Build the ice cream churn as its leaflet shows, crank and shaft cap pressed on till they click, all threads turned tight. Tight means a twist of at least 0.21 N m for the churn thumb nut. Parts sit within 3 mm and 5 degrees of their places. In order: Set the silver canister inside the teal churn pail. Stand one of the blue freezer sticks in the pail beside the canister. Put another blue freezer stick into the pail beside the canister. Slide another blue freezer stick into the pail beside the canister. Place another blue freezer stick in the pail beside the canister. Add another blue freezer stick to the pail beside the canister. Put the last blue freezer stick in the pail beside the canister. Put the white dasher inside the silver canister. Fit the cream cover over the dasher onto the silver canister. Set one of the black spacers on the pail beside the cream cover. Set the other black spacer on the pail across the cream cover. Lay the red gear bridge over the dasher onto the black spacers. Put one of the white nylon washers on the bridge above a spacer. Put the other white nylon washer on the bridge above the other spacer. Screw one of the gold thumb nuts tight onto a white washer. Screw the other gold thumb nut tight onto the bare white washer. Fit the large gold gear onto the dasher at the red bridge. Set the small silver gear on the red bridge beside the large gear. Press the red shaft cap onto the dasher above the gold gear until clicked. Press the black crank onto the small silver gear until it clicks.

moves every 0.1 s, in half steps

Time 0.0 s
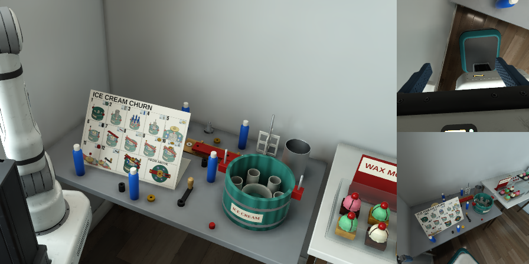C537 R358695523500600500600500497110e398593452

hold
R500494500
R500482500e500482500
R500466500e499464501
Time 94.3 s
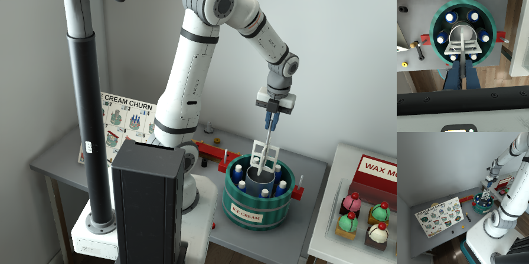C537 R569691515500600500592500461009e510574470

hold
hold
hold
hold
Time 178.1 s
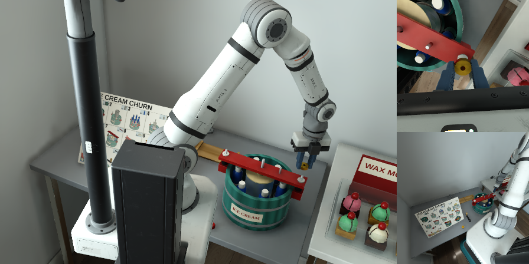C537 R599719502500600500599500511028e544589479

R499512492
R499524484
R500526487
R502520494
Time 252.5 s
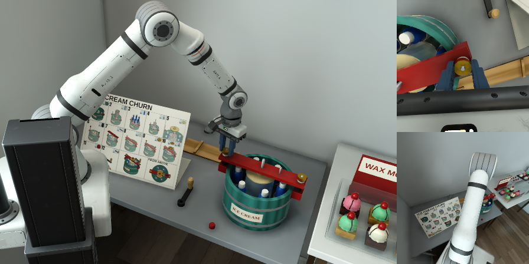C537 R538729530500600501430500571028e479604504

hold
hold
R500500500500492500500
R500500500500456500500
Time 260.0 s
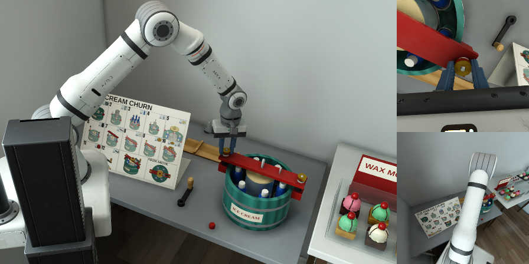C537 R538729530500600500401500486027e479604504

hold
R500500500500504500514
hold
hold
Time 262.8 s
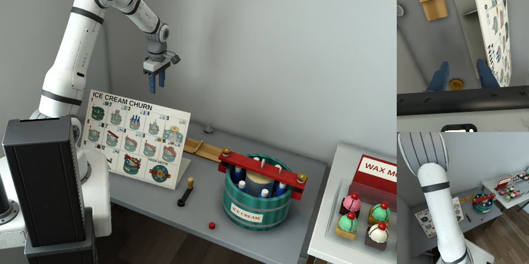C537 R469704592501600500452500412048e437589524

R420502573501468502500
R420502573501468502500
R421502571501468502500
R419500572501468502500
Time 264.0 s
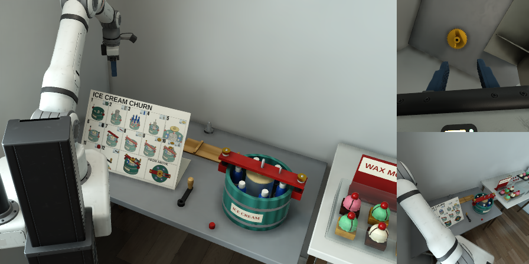C537 R421714635500600500522500402048e417609553

R466590529
R479602520
R489606509
R497606502
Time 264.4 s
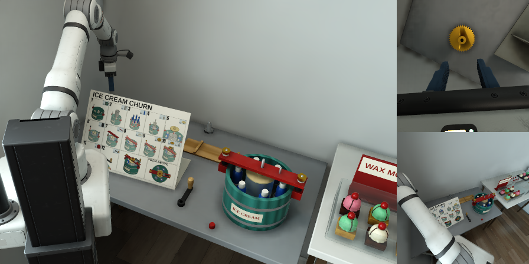C537 R417736639500600500523500403048e415622562

R499606498
R501604497
R502598499
R502580499
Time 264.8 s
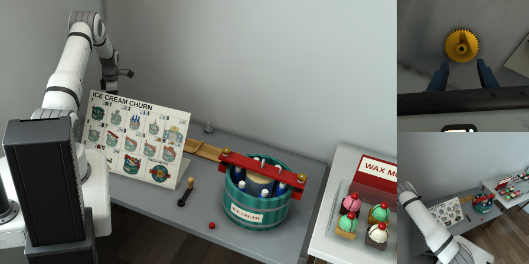C537 R417758639500600500523500403048e415636569

R499558498
R500528500
R500508500
hold
hold
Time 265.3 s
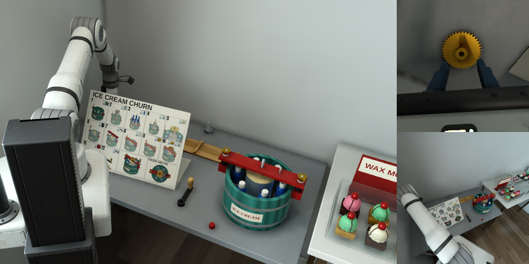C537 R417764639500600500523500403048e415642571

R503518501
R507536503
R507544503
R505538504
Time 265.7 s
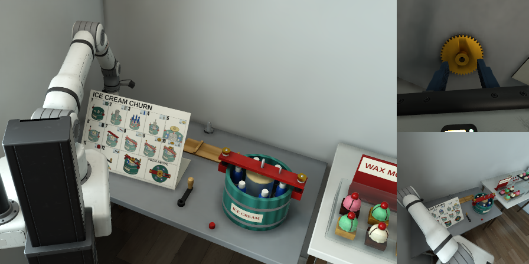C537 R418770639500600500523500403048e416647572

R503536501
R500532500
R499520498
hold
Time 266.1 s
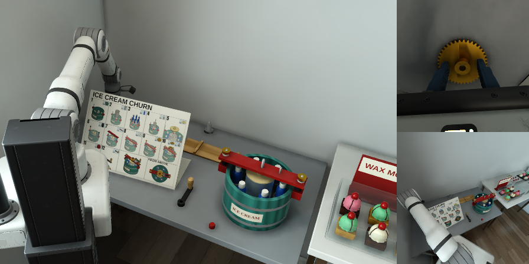C537 R418776639500600500523500403048e416652574

hold
R502500499500500500471
hold
R500498500
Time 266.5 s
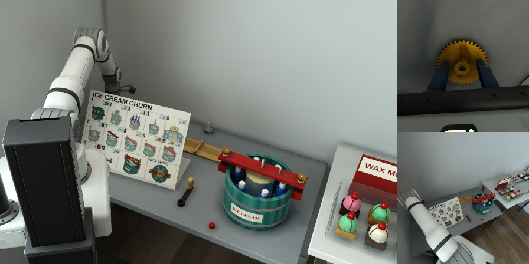C537 R418776639500600500523500403043e416652574

hold
hold
hold
hold
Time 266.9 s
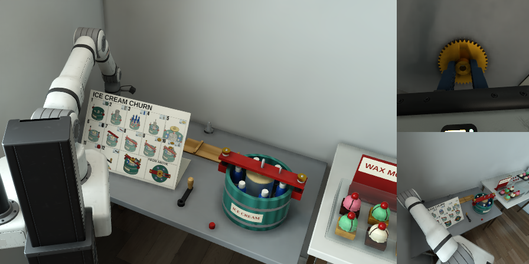C537 R418776639500600500523500403025e416652574

R500500500500500500494
hold
hold
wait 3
R500472500
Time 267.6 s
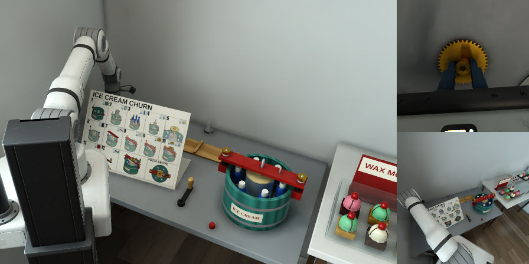C537 R418776639500600500523500403024e416652574

R500440500
R501408502
R500390500
R500382500
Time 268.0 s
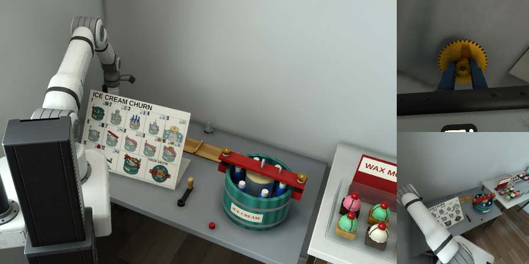C537 R418760640500600500523500403024e416639570

R500384500
R500386500
R500386500
R502384499
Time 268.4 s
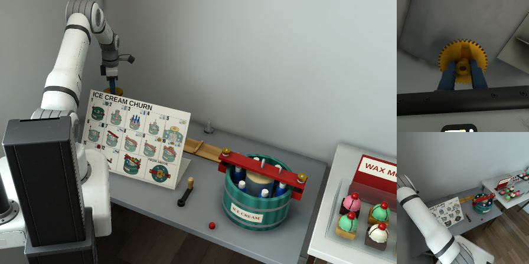C537 R418735640500600500523500403024e415624563

R505386497
R516390488
R529396478
R547410465
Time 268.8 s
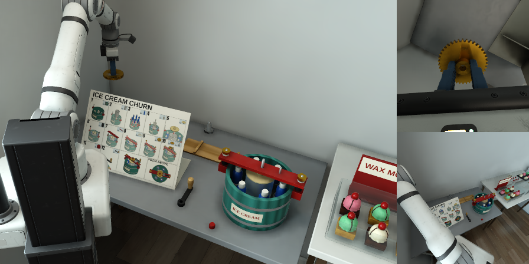C537 R422712637500600500523500403024e417611555

R563426453
R576450440
R584468434
R587484431
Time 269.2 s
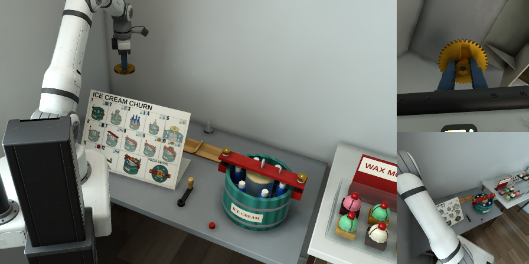C537 R437701625500600500523500403024e423600544

R588492433
R587496431
R587496431
R587496431
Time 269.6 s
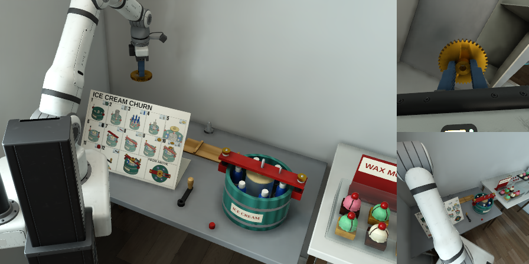C537 R456701611500600500523500403024e431594535

R588496433
R587496431
R587496431
R587496431
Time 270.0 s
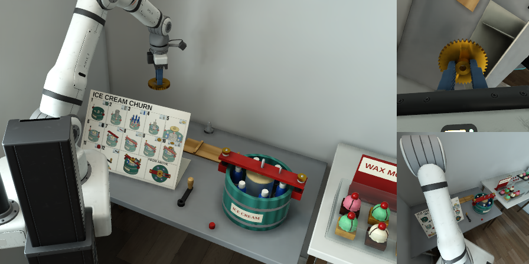C537 R475700596500600500523500403024e439591527

R588496433499498498500
R587496431
R587496431
R587496431
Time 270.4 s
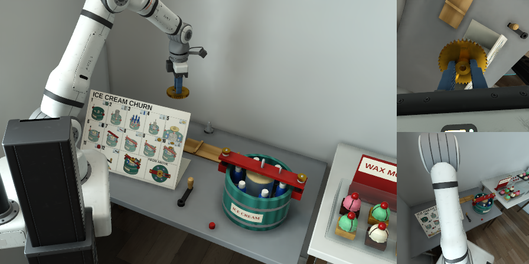C537 R494700582500600500524500403024e447590521

R587496431
R587496431
R588496433
R588496433
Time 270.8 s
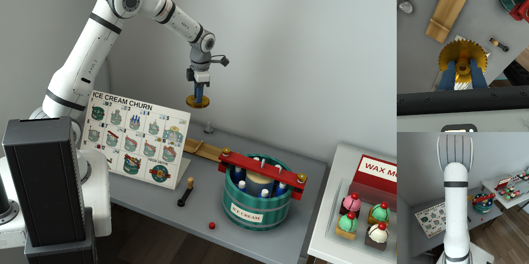C537 R513700567500600500523500403024e455591515

R587496434
R585498433500500500500
R587498431
R588496433
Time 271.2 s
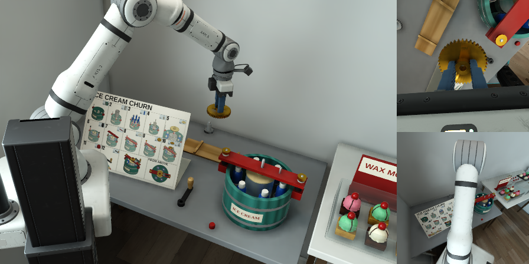C537 R532700552500600500524500403024e465595509

R587496431
R587496431
R587496431
R588496433
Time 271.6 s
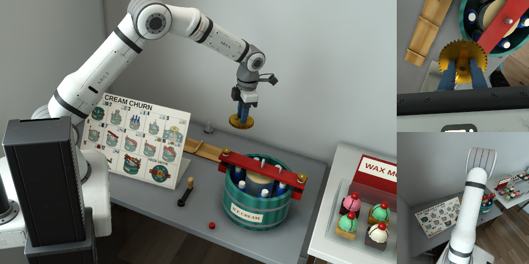C537 R551700538500600500524500403024e475600503

R587498434
R585502433
R584508434
R574534444
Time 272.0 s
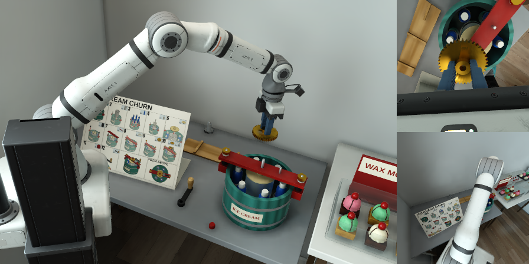C537 R570701523500600500524500403024e487610498

R556558457
R532558476
R513540490
R502522499
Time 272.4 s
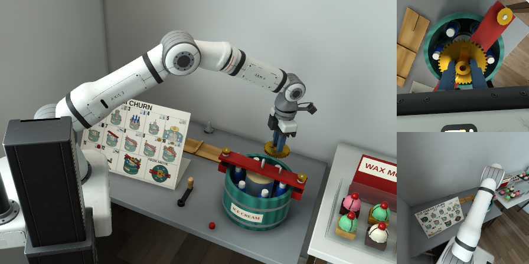C537 R579712517500600500524500403024e494620496

R498514501500498500500
R498506501
R500500500
hold
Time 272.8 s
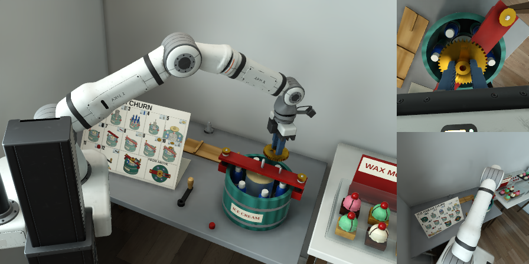C537 R578714517500600500524500403024e495621496

hold
R498498501
hold
R496498500
R482502497
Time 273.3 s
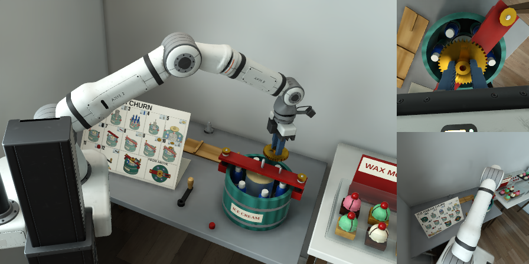C537 R578715517500600500524500403024e495621496

R465506493
R454508490
R457510491
R471512494
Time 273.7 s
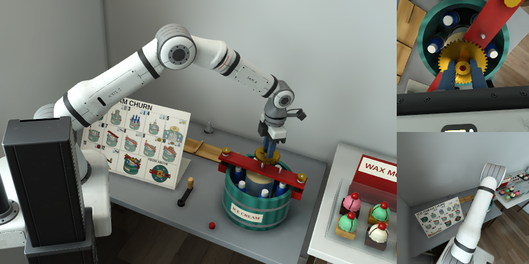C537 R570717515500600500524500403024e491615495

R487512498
R496512500
R498512501
R499506498
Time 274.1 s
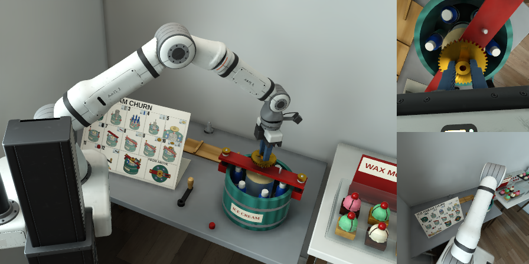C537 R568720515500600500524500403024e491615495

R499500498
hold
hold
R500516500
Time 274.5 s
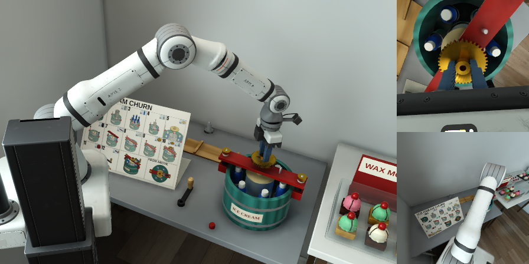C537 R568721515500600500524500403024e491615495

R500534500
R500536500
R500526500499500498514
R497512499
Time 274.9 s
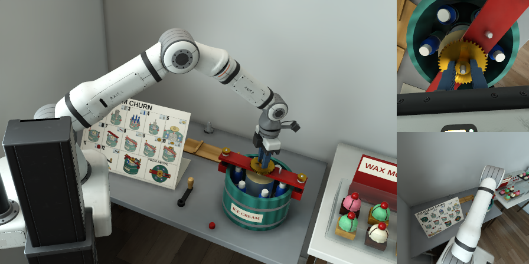C537 R569728515501600500524499403029e493618496

R498502501
R500500500
hold
hold
hold
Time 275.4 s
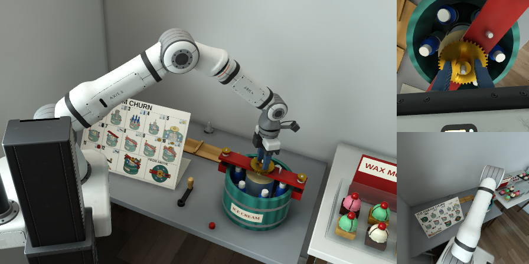C537 R568728515501600500524499403038e493618496

R500472500
R498444504502500499506
R491428524503498498500
R482434548502494496500
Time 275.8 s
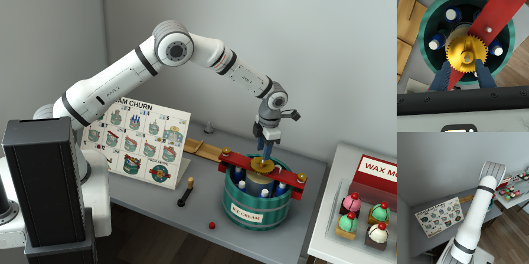C537 R567717518502600501525501403044e490613496

R475470575503490493500
R468508594505488492500
R465528600505488492500
R467530601504488491500
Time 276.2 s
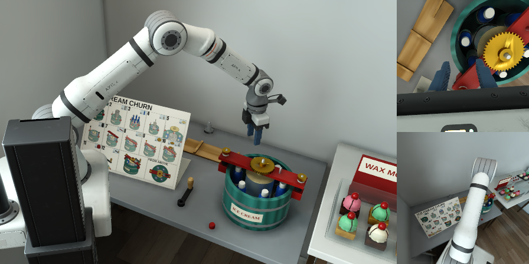C537 R560718538507600504534501406044e484610504

R465532600504488491500
R465530600507488491500
R466530599507488491500
R466530599505488490500
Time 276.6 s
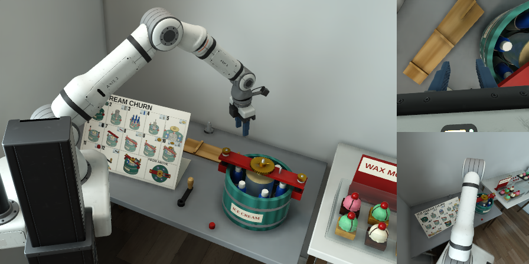C537 R553725560514599509542502409044e481612515

R466530602505486490500
R466530602507486491500
R466530599505488492500
R466530599505488492500
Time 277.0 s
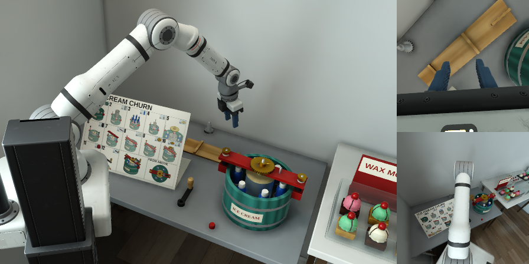C537 R545732581519597513551502414044e478617526

R465530600505488490500
R465530600505488490500
R465530600507486491500
R466528602507486491500
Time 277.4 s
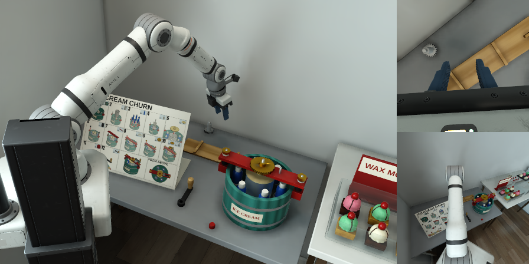C537 R538738603524595519559502419044e474624538

R465530600505488490500
R465532598505488490500
R468540591507488491500
R473550579505490492500
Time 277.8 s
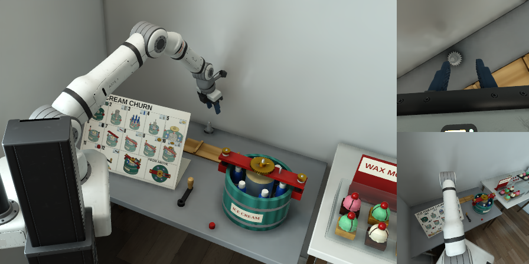C537 R531746624528593525566500425044e469635548

R481554551502494496500
R493548523
R499528505502498499500
hold
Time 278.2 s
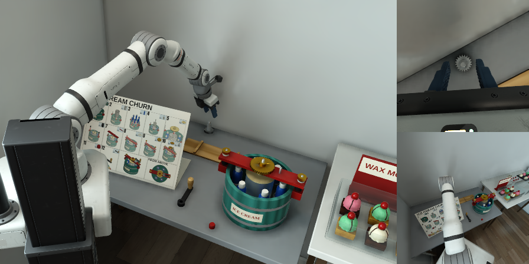C537 R529755629529592526568500426044e468645553

hold
hold
R503520501
R501538502
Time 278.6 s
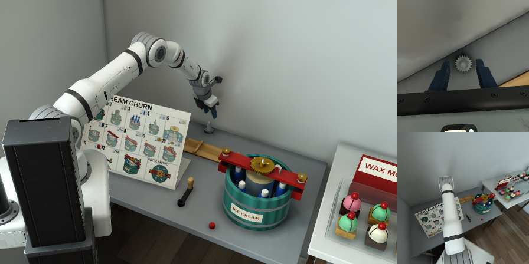C537 R529757629529592526568500426044e469646553

R501546502
R501542502
R500540500
R500540500
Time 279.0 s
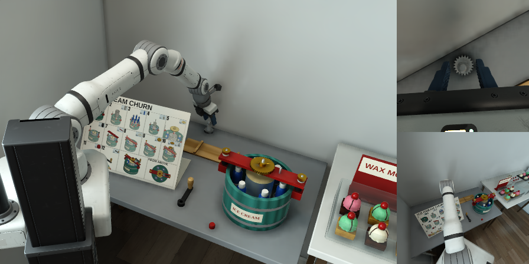C537 R529766629529592526568500426044e470654555

R500538500
R500532500
R500518500
hold
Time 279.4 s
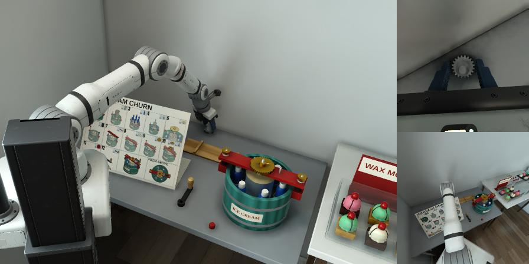C537 R529772629529592526568500426044e470659556

hold
R500498500500500500472
hold
R500500500
hold
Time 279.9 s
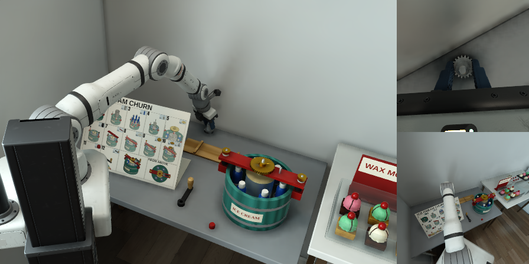C537 R529772629529592526568500426026e470659556

hold
hold
hold
R500500500500500500494
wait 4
R502472496
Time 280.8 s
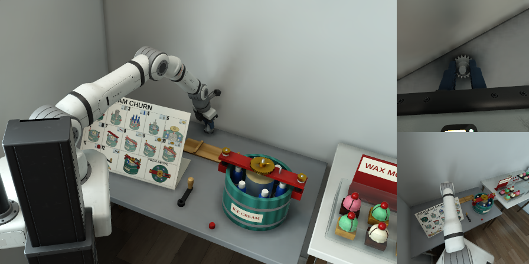C537 R529772629529592526568500426022e470659556

R506446487
R520432460
R532438429
R542444414501502502500
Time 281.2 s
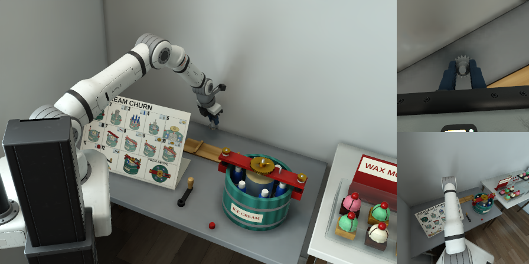C537 R534759619529592527568500426022e472646550

R542450410
R543452409
R544452411
R543452409
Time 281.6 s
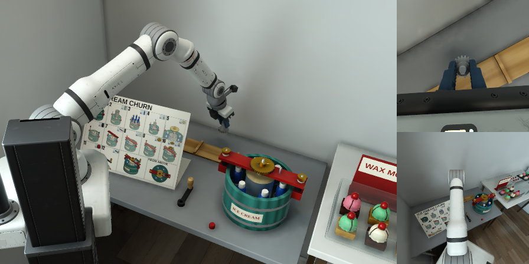C537 R544749599529592527567501426022e477632539

R543452409
R544452411499502498500
R544452411
R542452410
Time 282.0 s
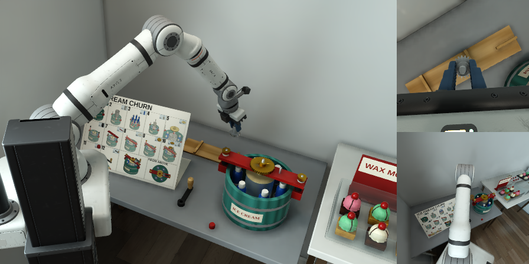C537 R553738580530592526566500425022e481622527

R542452410
R543452409
R544452411
R544452411500502500500
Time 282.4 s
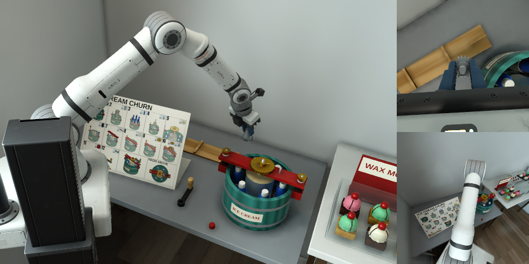C537 R563728560530592526566500425022e483614514

R543454409
R543452409
R543452412
R543452412
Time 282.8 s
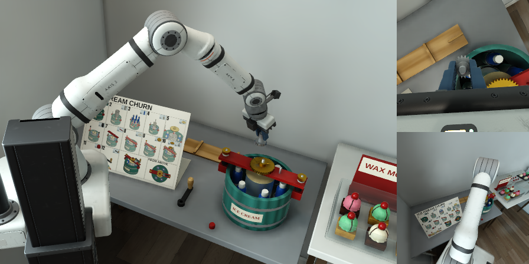C537 R572718541530592526566500425022e484609502

R544454411498502501500
R544452411
R544454411
R542462410
